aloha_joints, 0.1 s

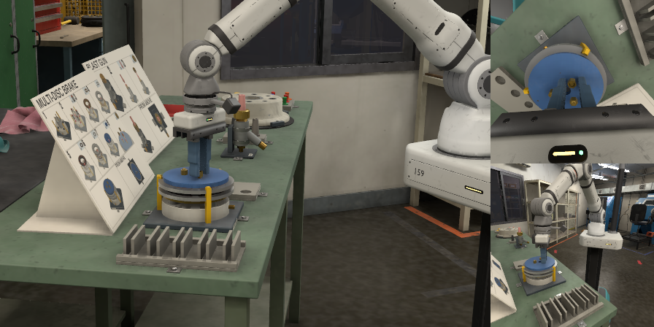R joints 17 44 84 0 51 54, 653 -185 110, 0 -1 -100, 94 33 0, 20. Torso joints 585. Base. Camera 1468 1197 545, -54 -80 -25, -83 55 2
[0.300, 0.774, 1.472, -0.008, 0.888, 0.937, 0.18, 0.585, 0.000, 0.000, 0.000]

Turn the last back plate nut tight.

[0.301, 0.774, 1.473, -0.003, 0.885, 0.386, 0.18, 0.585, 0.000, 0.000, 0.000]
